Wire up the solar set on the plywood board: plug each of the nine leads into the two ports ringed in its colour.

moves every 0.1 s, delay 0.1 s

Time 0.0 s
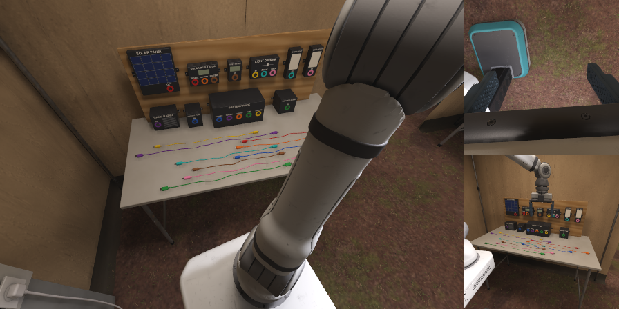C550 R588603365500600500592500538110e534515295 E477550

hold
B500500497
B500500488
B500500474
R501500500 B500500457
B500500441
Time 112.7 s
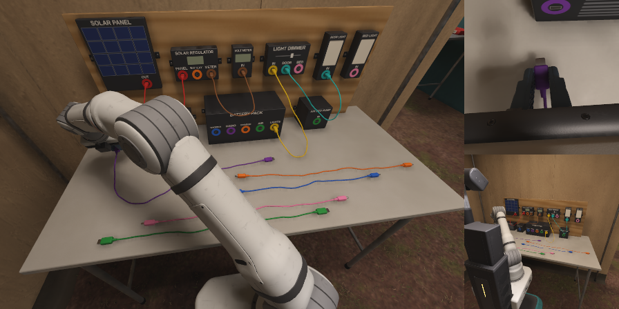C544 R395624393493587549599500514017e472547312 E492544

hold
hold
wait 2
R499500499
hold
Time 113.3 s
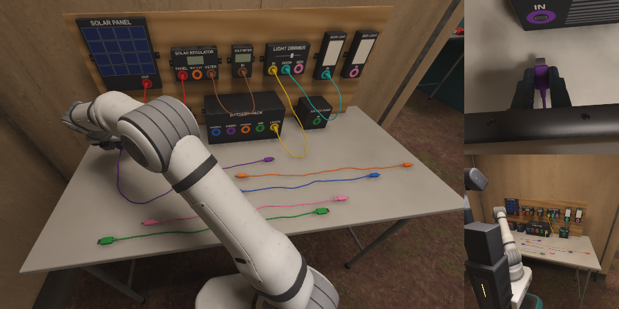C544 R395624393493587549599500514017e472547312 E492544

hold
hold
R501501510
R501501521
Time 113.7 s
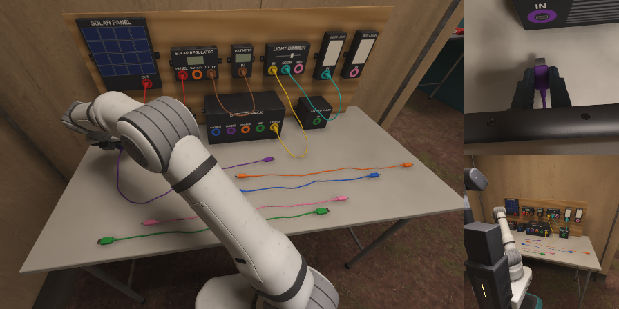C544 R395624395493587549599500514017e471548313 E492544

R500502527
R499500524
R498500519
R498499517
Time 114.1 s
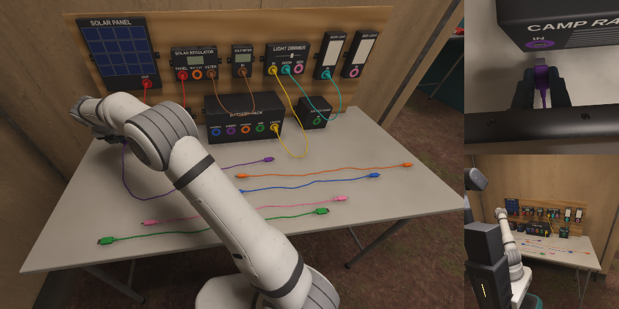C544 R395625403493587549599500514017e470553318 E492544

R498500514
R498499513
R498501513
R498501516
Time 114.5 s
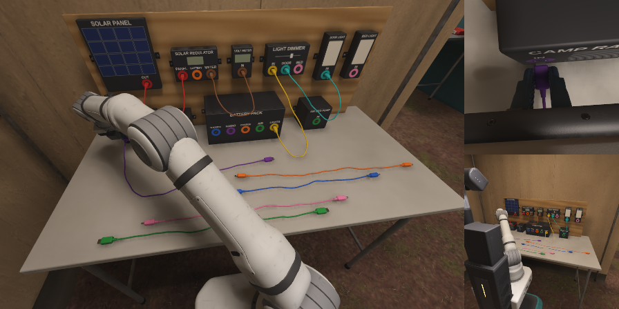C544 R394624408494588548599500513017e468557321 E492544

R498501515
hold
hold
R499501504
R500501499
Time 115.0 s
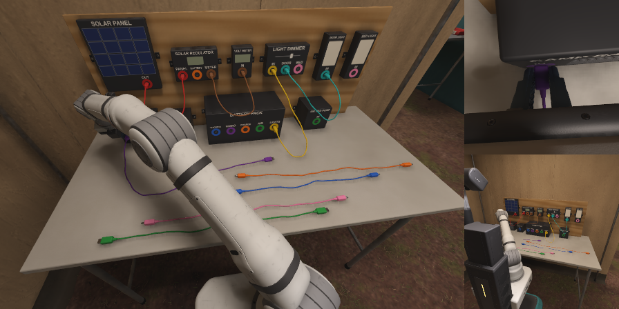C544 R394624409494588548599499513017e468558322 E492544

R501501497
hold
hold
R501500498499500500515
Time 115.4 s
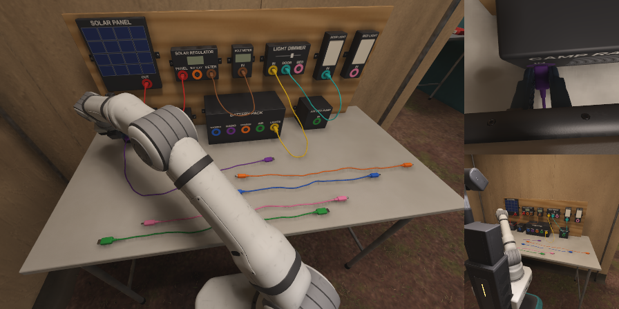C544 R395625408493586550599500514017e469556320 E492544

hold
hold
R500500498
hold
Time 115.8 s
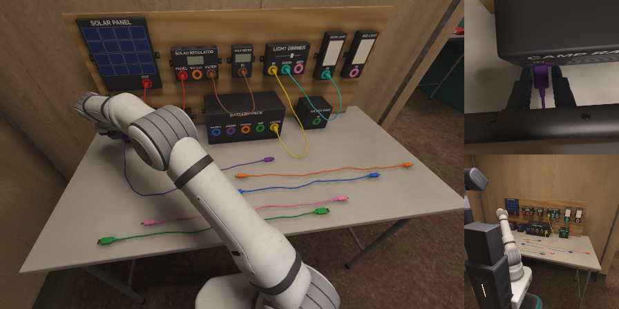C544 R395625408493587549599500514032e469556320 E492544

hold
R500498498
R502490489
R504481477
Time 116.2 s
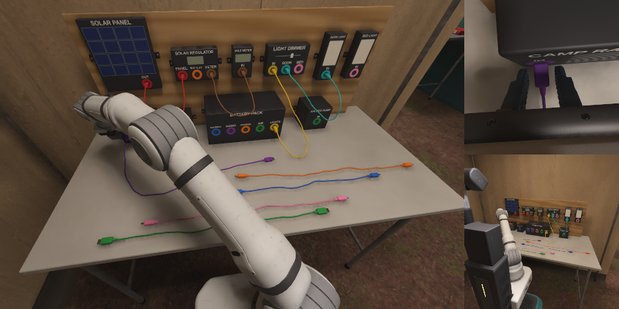C544 R395624406493587549599500514032e470554319 E492544

R508478462500501500503
R512481452500502499500
R517485442500503499500
R522487437500505500500
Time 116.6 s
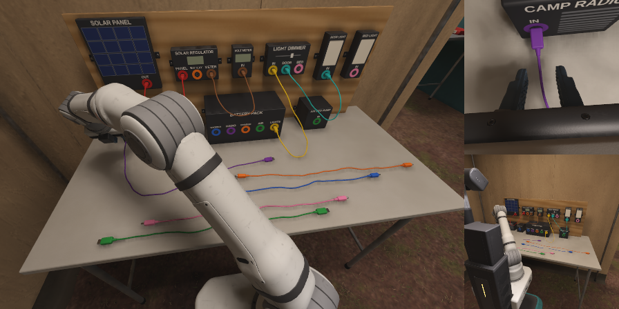C544 R400615385494587550599500511035e476541307 E492544

R535490441500509500500
R548492449500513500500
R560495460499517499500
R566496467499520499500
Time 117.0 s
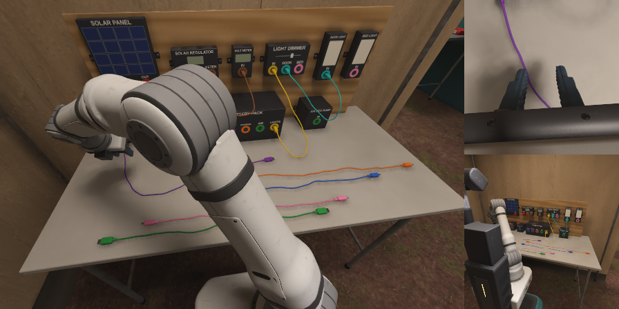C544 R416612367502586550600501496035e490527294 E492544

R570498474499522499500
R572498478500523500500
R573499482500523500500
R573499484500523499500
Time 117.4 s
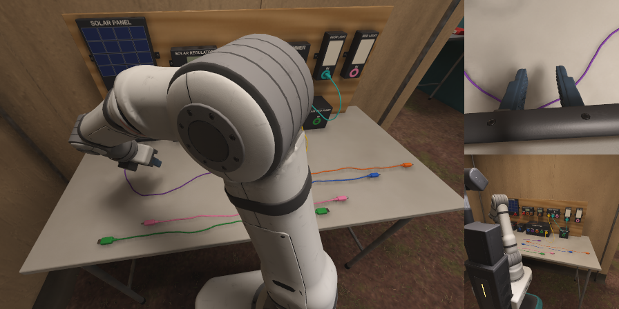C544 R445612357516587548594501466035e506519285 E492544

R569499486499522499500
R564499488499521499500
R561500490499521499500
R561501492500521499500
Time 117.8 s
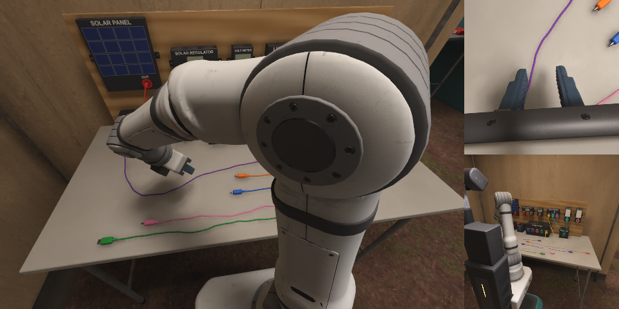C544 R471612352529587540580500441035e519516279 E492544

R566501494500522500500
R571501495500523500500
R573501499500524499500
R572503504500525499500
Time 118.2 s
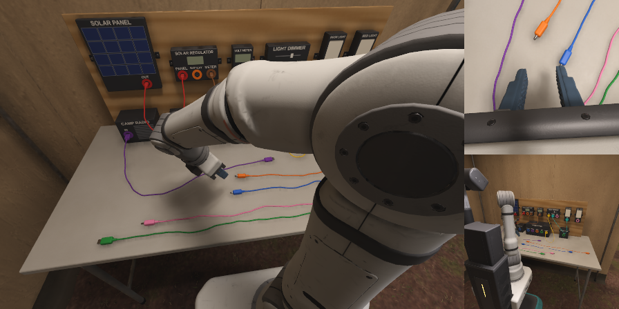C544 R498612350540587529559501419035e528515273 E492544

R570505514500525499500
R566506524500523500500
R553508540500520499500
R539510551500516499500
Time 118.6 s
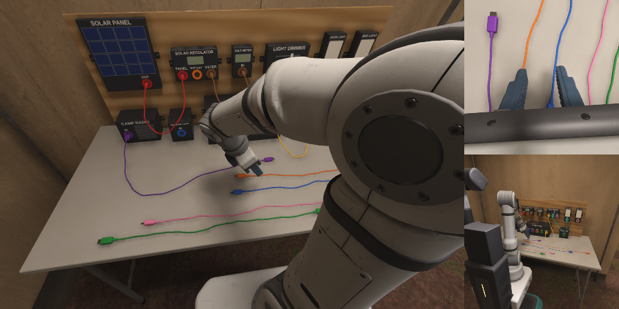C544 R524615358547587515530500405035e528515277 E492544

R522510555500510499500
R510508549500505500500
R503505531
R501502514
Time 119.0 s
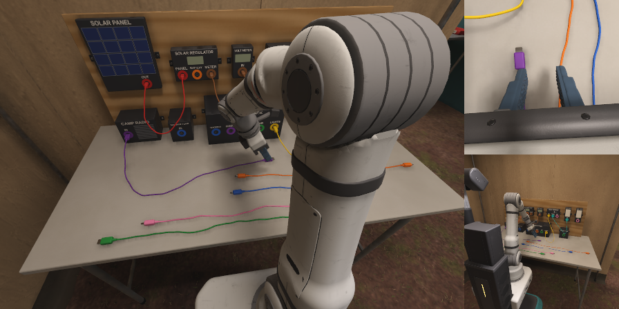C544 R530618376548587510520499402035e524518294 E492544

R500500503501500499500
hold
R499500501500500500500
R503505501
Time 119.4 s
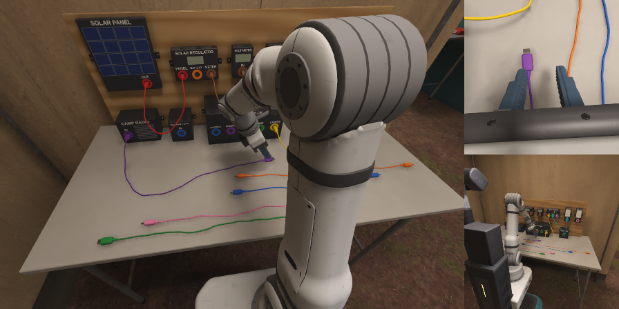C544 R530618377549587510520500402035e524519295 E492544

R509515504
R512524509500499500500
R512525513
R509520514500499500500
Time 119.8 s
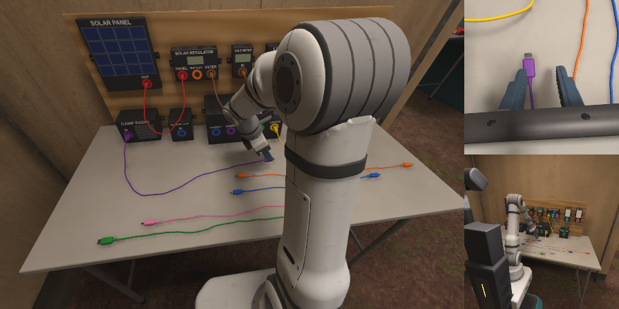C544 R534626380549587511521500402035e524520301 E492544

R505513514
R501508511
R500509507
R502512504
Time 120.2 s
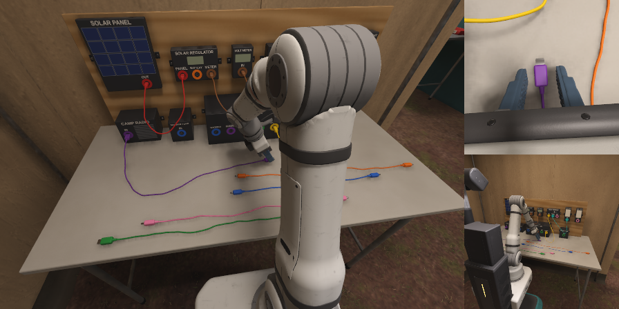C544 R535631385549587511522500402035e523523307 E492544

R503514502
R502511501
hold
R500502500500500500465
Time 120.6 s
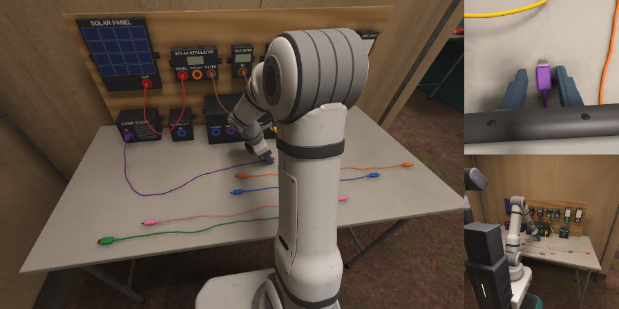C544 R536635386549587511522500402035e523524310 E492544

hold
hold
hold
R501502497
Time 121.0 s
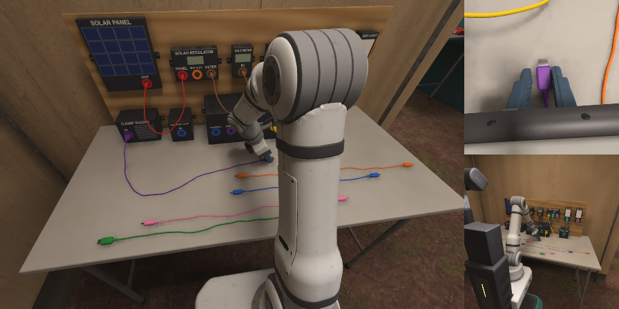C544 R536635386549587512522501402018e523524310 E492544

hold
hold
hold
R502489491
R503477482
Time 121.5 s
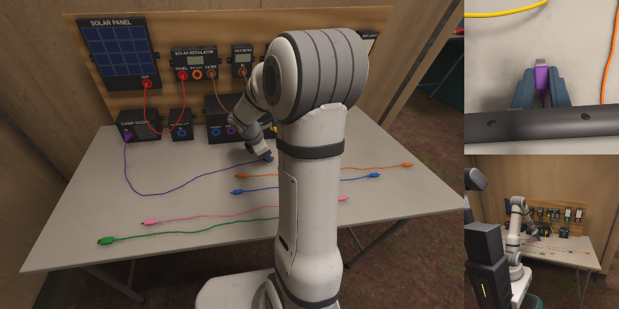C544 R536634384549587511522500402017e523523308 E492544

R504470469500499500500
R503475459500496500500
R498482452500489500500
R492488454499481500500
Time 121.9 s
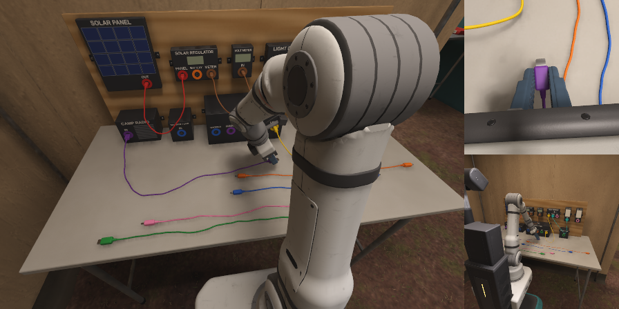C544 R536623367547587517532501405017e527517289 E492544

R483492470499473500500
R477494488499468500500
R474495501500467500500
R474496505500468501500
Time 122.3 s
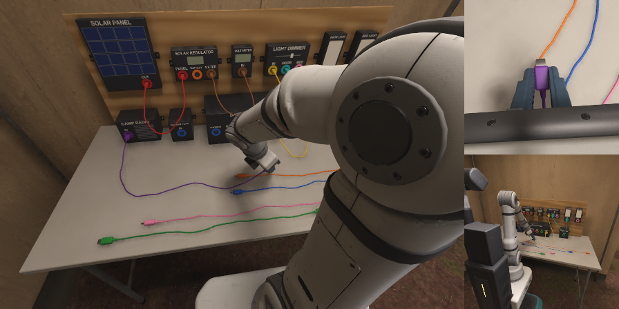C544 R529621362539586532565500424017e531515272 E492544

R476497506500472501500
R478497508500475500500
R477497510500474500500
R474497514500471500500
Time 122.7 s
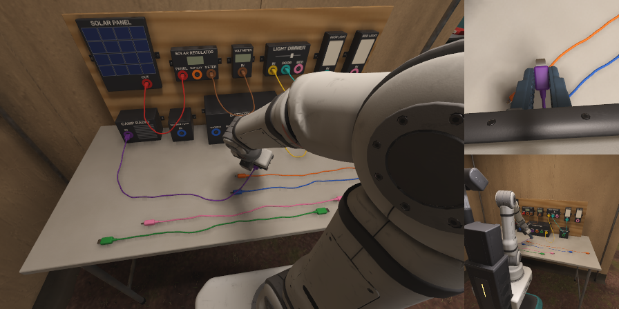C544 R519620365524586544589500454017e532515268 E492544

R471497519500468501500
R469498526500467501500
R469499537500470501500
R471500546500474500500
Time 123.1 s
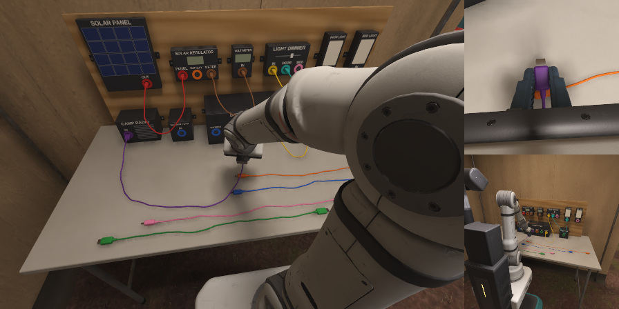C544 R507618376502587550600500495017e530515274 E492544

R478502550500482500500
R485502545500489500500
R493502528
hold
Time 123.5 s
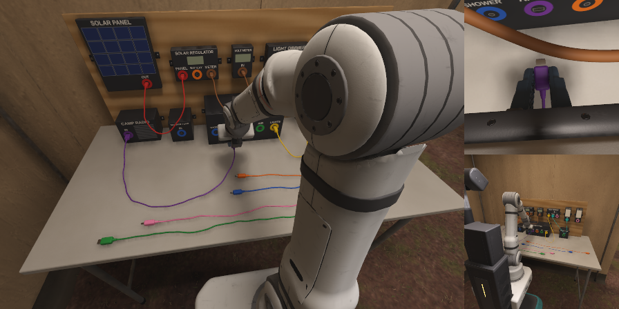C544 R500620393493587549599500513017e526517289 E492544

hold
hold
R500500500
R500500506
